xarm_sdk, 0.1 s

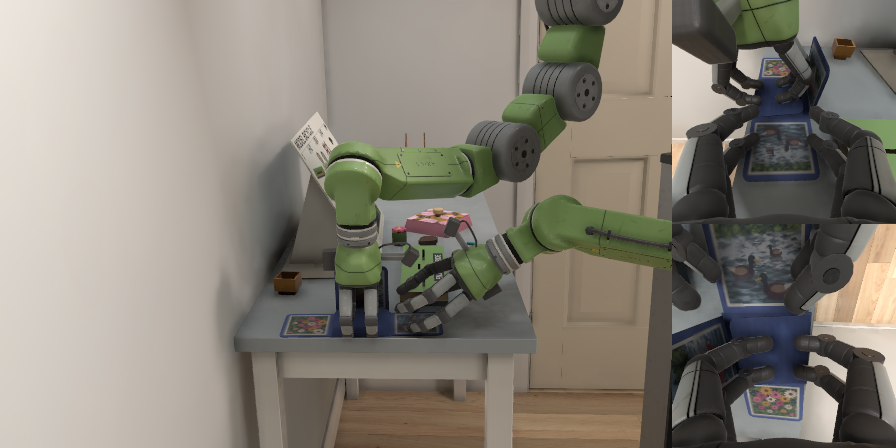R 545 -81 3, -4 -10 -99, 39 91 -11, 20, tips 18 -18 130, 18 18 130, -18 18 131, -18 -18 130. L 466 -71 29, 78 -36 -51, -42 -91 0, 55, tips 18 36 147, 18 -36 147, -18 -37 147, -18 36 147. Base. Camera 880 860 457, -29 -92 -27, -95 32 -5
right.set_servo_cartesian([545.3, -81.3, 2.7, -173.9, 0.3, 156.8])
right.set_gripper_position(133)
right.move_thumb(18.3, -17.9, 130.0)
right.move_index(18.4, 17.9, 130.4)
right.move_middle(-18.4, 17.7, 130.6)
right.move_ring(-18.4, -18.2, 130.1)
left.set_servo_cartesian([465.7, -71.0, 28.9, -180.0, -59.1, -25.0])
left.set_gripper_position(373)
left.move_thumb(18.4, 35.5, 146.8)
left.move_index(18.4, -35.8, 146.6)
left.move_middle(-18.4, -37.3, 146.7)
left.move_ring(-18.4, 36.5, 146.6)
base.move(0.0, 0.0, 0.0)

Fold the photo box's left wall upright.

right.set_servo_cartesian([545.7, -81.7, 1.5, -173.7, 0.1, 156.9])
right.set_gripper_position(134)
right.move_thumb(18.3, -18.4, 130.9)
right.move_index(18.4, 17.0, 130.1)
right.move_middle(-18.4, 17.9, 130.8)
right.move_ring(-18.4, -17.8, 131.1)
left.set_servo_cartesian([465.7, -70.0, 22.8, -180.0, -58.6, -25.0])
left.move_thumb(18.4, 35.7, 146.9)
left.move_index(18.4, -36.1, 146.6)
left.move_middle(-18.4, -35.3, 147.5)
left.move_ring(-18.4, 36.4, 147.1)
base.move(0.2, -0.1, 0.0)
